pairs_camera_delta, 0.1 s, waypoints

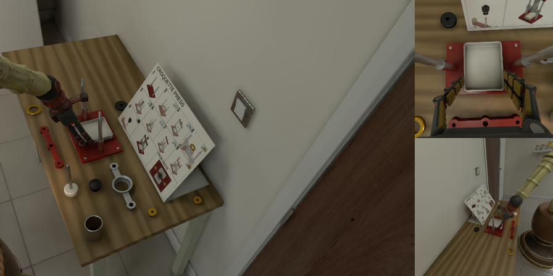R -467 -23 1377, 11 48 87, 50 73 -46, 99. Base. Camera 1944, 20 -62 -75

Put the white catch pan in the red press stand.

position x=-1 y=+3 z=+4 rotation rx=-0.3 ry=+0.2 rz=+0.3 grip=-4 | base forward=+0 left=+0 turn_left=+0.0
